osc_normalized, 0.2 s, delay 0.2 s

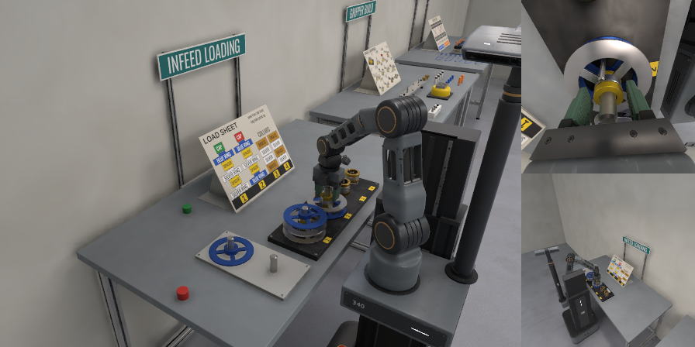R -108 -298 82, 1 0 -100, 0 100 0, 54. Base. Camera 1013 201 824, -72 -50 -48, -57 82 -1

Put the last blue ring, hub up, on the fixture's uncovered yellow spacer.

[0.195, -0.032, 0.157, 0.000, 0.000, 0.000, -0.30, 0.000, 0.000, 0.000]
